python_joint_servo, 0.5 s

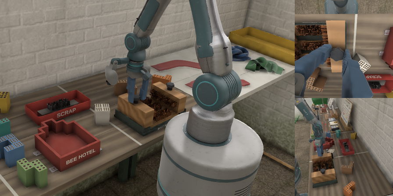R joints -7 19 136 2 26 20, 391 47 132, -1 1 -100, 25 97 1, 36. Torso joints 247. Base. Camera -559 900 843, 62 -62 -48, -66 -75 11
arm.servo_j([-0.120, 0.334, 2.370, 0.026, 0.449, 0.344])
arm.gripper.move(0.036)
torso.move(0.247)
base.move(0.000, 0.000, 0.000)

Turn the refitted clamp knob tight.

arm.servo_j([-0.084, 0.350, 2.336, -0.009, 0.461, 1.540])
arm.gripper.move(0.025)
